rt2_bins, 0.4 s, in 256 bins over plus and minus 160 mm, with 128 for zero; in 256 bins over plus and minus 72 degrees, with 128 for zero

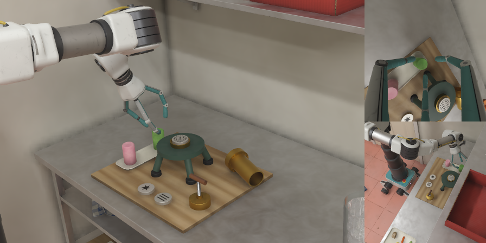R 639 117 107, 46 -2 -89, 40 -89 23, 63, tips 0 -38 199, 33 19 199, -33 19 199. Camera -252 -1180 873, 55 71 -44, 77 -64 -8

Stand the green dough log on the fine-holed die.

0 128 129 104 128 128 128 171 128 130 128 125 126 128 132 126 128
